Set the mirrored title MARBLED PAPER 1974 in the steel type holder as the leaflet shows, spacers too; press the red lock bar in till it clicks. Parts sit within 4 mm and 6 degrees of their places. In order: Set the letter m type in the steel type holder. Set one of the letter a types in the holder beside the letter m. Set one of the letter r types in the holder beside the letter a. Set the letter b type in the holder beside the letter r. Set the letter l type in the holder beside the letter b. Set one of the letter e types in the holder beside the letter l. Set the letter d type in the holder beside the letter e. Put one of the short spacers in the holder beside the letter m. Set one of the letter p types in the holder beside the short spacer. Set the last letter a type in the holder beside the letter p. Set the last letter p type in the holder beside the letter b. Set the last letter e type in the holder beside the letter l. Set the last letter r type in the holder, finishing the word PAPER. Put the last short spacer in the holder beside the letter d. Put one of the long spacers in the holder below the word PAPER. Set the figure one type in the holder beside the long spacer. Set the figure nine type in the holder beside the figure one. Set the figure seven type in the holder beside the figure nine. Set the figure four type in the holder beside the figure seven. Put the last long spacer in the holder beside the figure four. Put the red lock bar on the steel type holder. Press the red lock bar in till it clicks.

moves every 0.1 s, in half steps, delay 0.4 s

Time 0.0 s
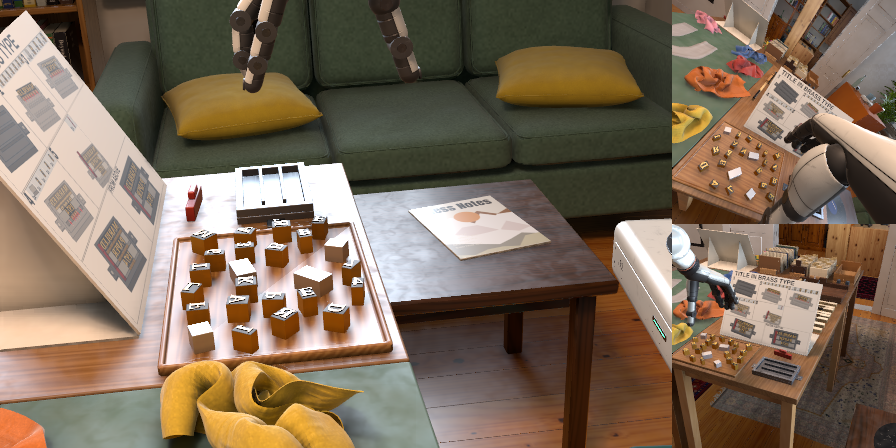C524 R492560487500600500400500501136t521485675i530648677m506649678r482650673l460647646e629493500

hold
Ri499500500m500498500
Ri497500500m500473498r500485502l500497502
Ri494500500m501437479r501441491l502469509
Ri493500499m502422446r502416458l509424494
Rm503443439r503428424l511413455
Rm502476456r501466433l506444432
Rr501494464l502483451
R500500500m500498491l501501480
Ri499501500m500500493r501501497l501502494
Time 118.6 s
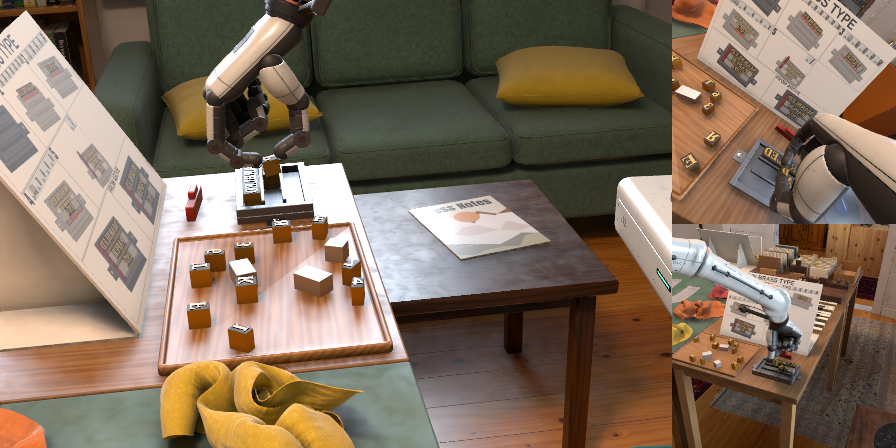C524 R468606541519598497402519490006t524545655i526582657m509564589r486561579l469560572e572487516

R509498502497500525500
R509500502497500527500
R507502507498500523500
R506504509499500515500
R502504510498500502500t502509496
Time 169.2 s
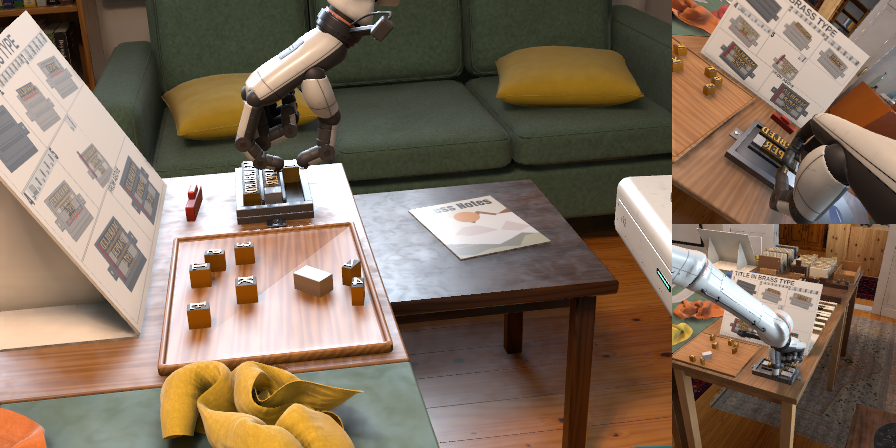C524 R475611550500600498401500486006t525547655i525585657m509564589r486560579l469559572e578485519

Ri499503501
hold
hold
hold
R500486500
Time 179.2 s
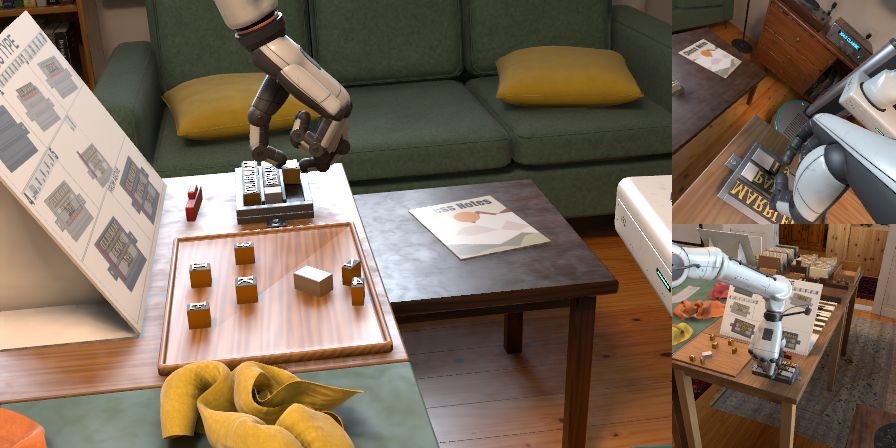C524 R475611546475597498596525515006t525547655i525585657m509563591r486560581l469558574e553500514

R501504506499500506500t501502500i501497499l501500500
R501502504t501499501i499500500m500500501l500500501
Rt501498501i500501500
Rt501497501i500502500
Rt501496501i500503500
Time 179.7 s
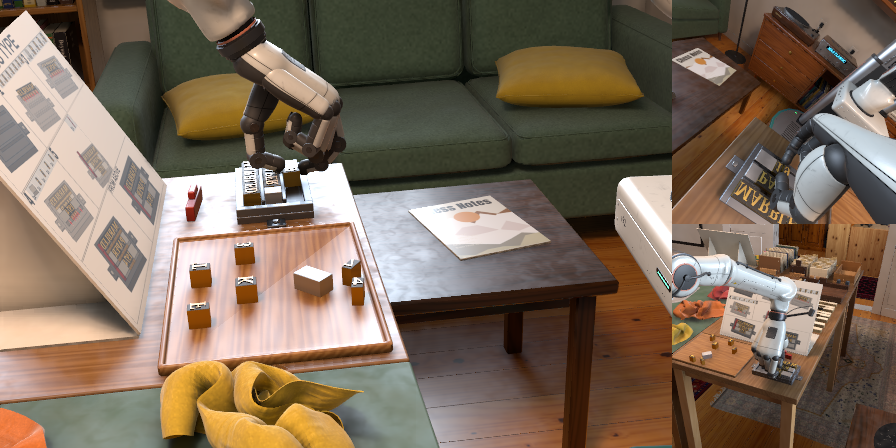C524 R475612547484599499598516515006t524547654i525585657m509564589r486561580l469559572e547505515

Rt501495501
Rt501495501
Rt501495501
Rt501495501
hold
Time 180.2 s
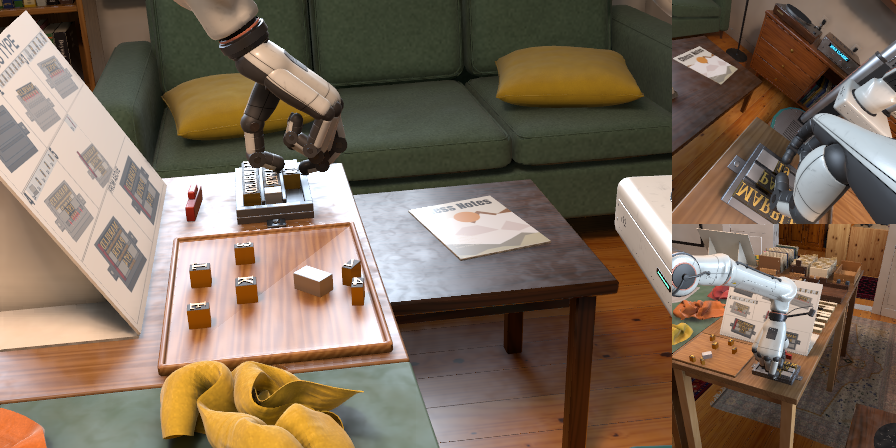C524 R475612548482598498597518515008t524546654i525587658m509564590r486561580l468559573e548505515

Rt500496502
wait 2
R502486500t500497502
R502472500t500497503
R504468491502496498500t500501500i500501499m500499503r500499502l500499502
R510474478501492496500t500504499m500499508r500498506l502496504
R514480458501486496500t499504498i500500499m500500508r500498505l501498504
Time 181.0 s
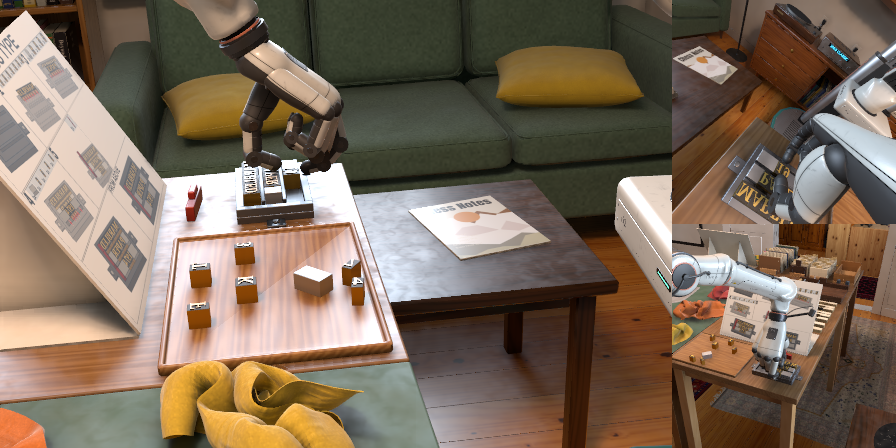C524 R475612548482598498597518515013t525542654i525589658m509564590r486561580l468559573e548505515

R518484439501480494500t499503499m500500509r500498509l502497505
R523492422502472491500m500499507l501499507
R527496413502468489500r500499507
R531496408502468489500r500500503l500501504
R529498409504468491500m499500502r500500502
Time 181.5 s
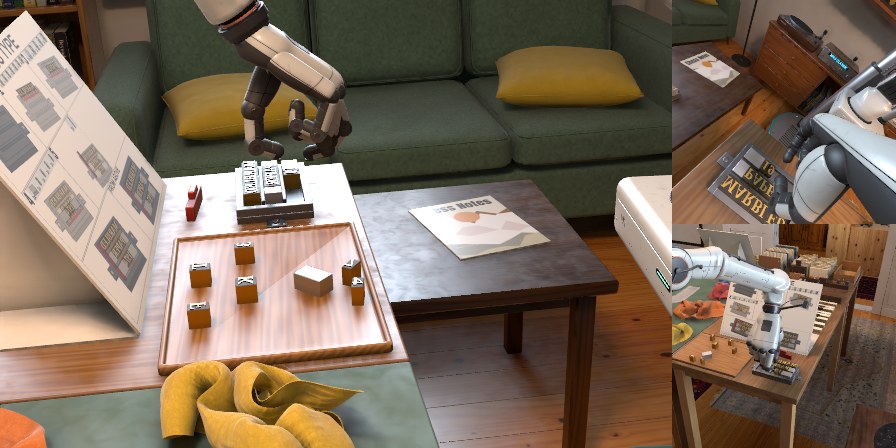C524 R477605541485599498596515523012t525543655i525589657m509563598r486559585l469556577e551501512

R530498406503466493500l500500501
R530498406503466493500
R531498408503468493500
R530500406501468494500
R530502406501468496500
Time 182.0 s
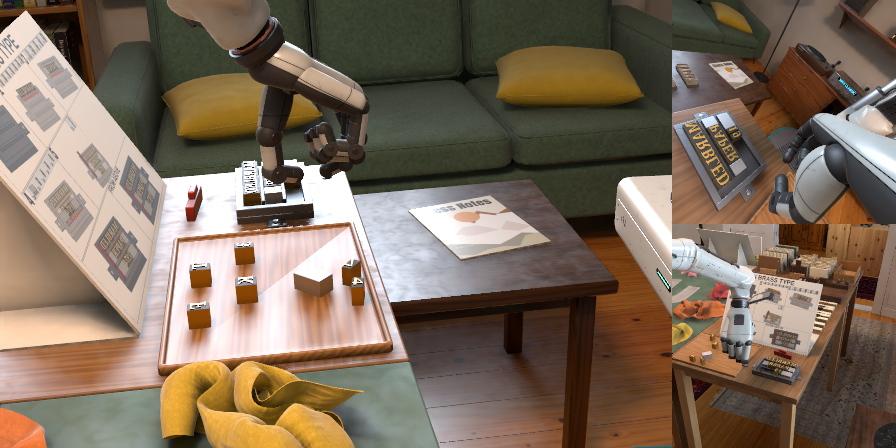C524 R485605517494600498586506551010t524544655i525589657m509562605r486557593l469556584e556495499

R529504411502468498500
R527508419500472498500
R525512432498476498500
R518516449498480498500
R515516462498486500500
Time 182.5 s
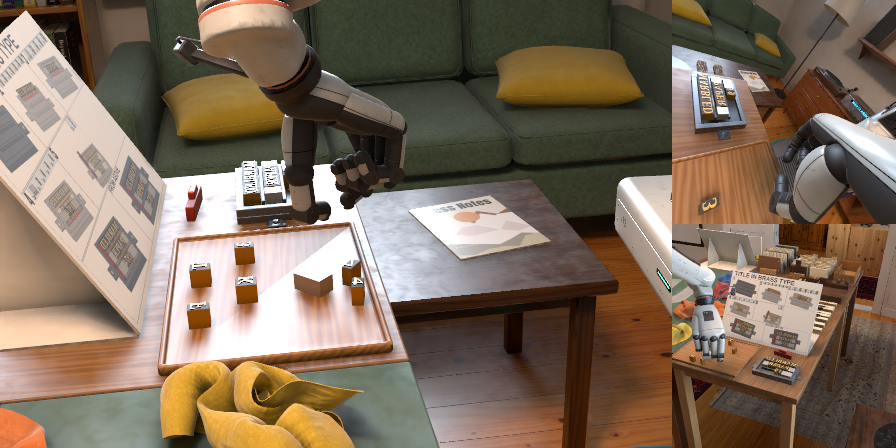C524 R493605491499600500565501576010t524544655i525589657m508562605r486557594l469555584e563491487

R510510478498492500500
R506504489498496500500
hold
hold
hold
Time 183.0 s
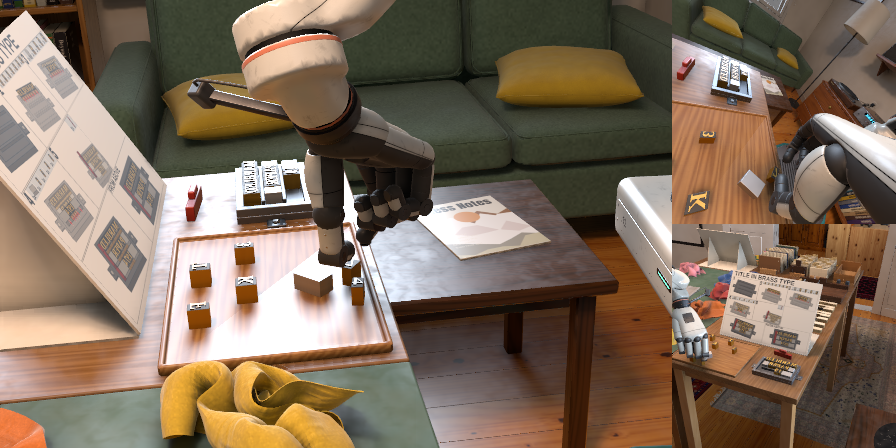C524 R498609475500600500549500587010t524544655i525589657m508562605r486557594l469555584e567491479

R502498502500500500500
R500498502
R491502508
R485506515
R487510515
R492514510
